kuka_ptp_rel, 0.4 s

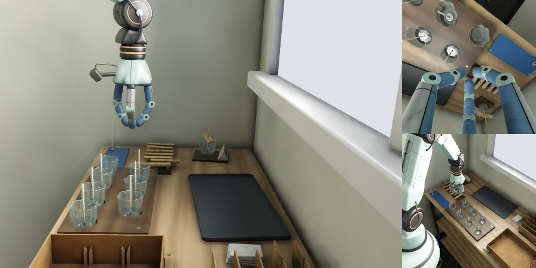R joints -20 19 120 -5 34 -66, 374 142 151, 0 -1 -100, 0 100 -1, 15, tips 0 -15 146, 14 8 147, -13 8 146. Torso joints 282. Base. Camera 475 -847 390, 6 96 -26, 100 -6 4

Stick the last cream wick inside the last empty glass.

PTP_REL {A1 -11.88, A2 2.73, A3 -1.51, A4 -2.45, A5 -0.43, A6 13.88}
GRIP(14.6)
